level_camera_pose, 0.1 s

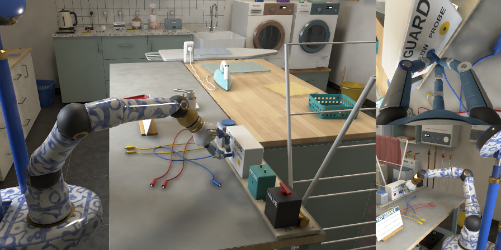R 135 566 1035, 64 75 16, -73 66 -16, 9, tips 0 -18 147, 8 6 146, -8 6 146. Base. Camera 634, 1 41 91, 100 -2 0
R534642509564575516427566484009t500500500i500500500m500500500 B500500500

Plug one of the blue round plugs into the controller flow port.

R537641509565575516427567484000i490495495m510494494
